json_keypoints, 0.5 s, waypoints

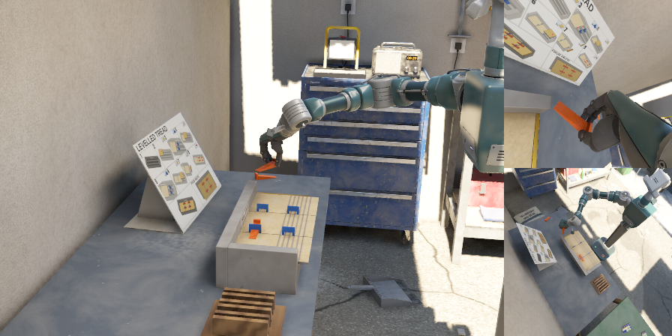R 612 -367 168, -9 -25 -96, 77 -64 9, 14, tips 15 29 124, 24 58 126, 7 58 126, -10 42 56, -22 42 51. Base. Camera 528 1593 809, 7 -94 -32, -100 -8 1
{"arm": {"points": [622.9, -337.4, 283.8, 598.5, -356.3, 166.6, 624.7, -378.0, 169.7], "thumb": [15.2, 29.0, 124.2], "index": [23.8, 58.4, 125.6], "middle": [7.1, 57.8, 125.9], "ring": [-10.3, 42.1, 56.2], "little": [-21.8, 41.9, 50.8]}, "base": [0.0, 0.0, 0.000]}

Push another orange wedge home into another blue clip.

{"arm": {"points": [623.6, -337.7, 283.3, 604.6, -361.0, 166.7, 620.1, -373.9, 168.5], "thumb": [16.5, 51.2, 117.1], "index": [21.3, 48.1, 121.5], "middle": [5.4, 46.1, 119.8], "ring": [-10.5, 42.3, 56.0], "little": [-21.4, 41.9, 50.6]}, "base": [-56.9, -119.6, 0.258]}
